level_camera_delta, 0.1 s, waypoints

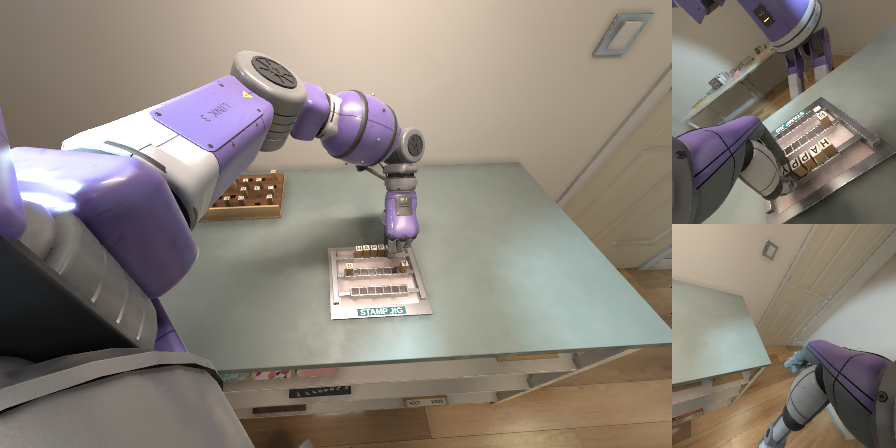R 435 209 -23, 0 100 0, 72 0 69, 96, tips 15 -12 123, 21 106 124, 4 106 125, -13 107 122. L 121 479 364, 0 100 0, -5 0 100, 9, tips 16 -29 124, 16 -62 126, 7 -45 63, -10 -43 56. Base. Head 46 47. Camera 526, 0 74 68, 100 0 0

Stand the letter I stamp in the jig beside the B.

R500500500500500500500 L500500500500498500502t499500500i500497500m500501507r500501505 B500500500 E500500
